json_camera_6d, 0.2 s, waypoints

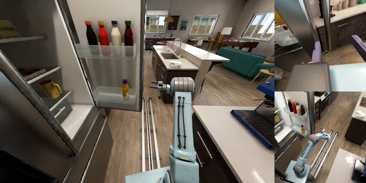R 126 -45 808, -96 -16 24, 29 -56 78, 72. Base. Head -10 35. Camera 632, 0 -82 -57
{"arm": {"position": [0.126, -0.045, 0.808], "rotation": [-0.008, -0.814, -0.581, 0.293, -0.558, 0.777], "gripper": 0.072}, "base": [0.000, 0.000, 0.000], "head": [-0.174, 0.611]}

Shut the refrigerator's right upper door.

{"arm": {"position": [0.111, -0.055, 0.826], "rotation": [0.003, -0.814, -0.582, 0.140, -0.576, 0.806], "gripper": 0.072}, "base": [0.000, 0.000, 0.000], "head": [-0.174, 0.611]}
